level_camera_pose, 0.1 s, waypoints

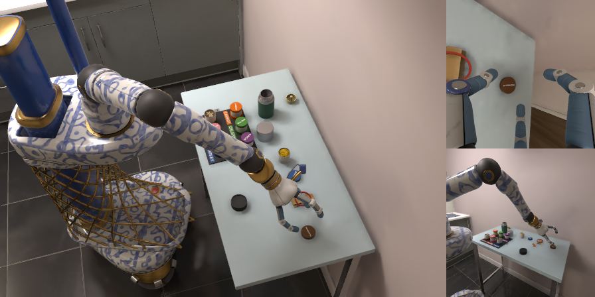R 173 1319 715, 65 67 -36, -12 -37 -92, 87, tips 0 -51 146, 45 26 146, -44 26 147. Camera 2139, -5 80 59, 100 6 0
R543830429565567464488463408087t500500500i500500500m500500500

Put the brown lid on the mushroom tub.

R548837423565567465489463408087m499501500
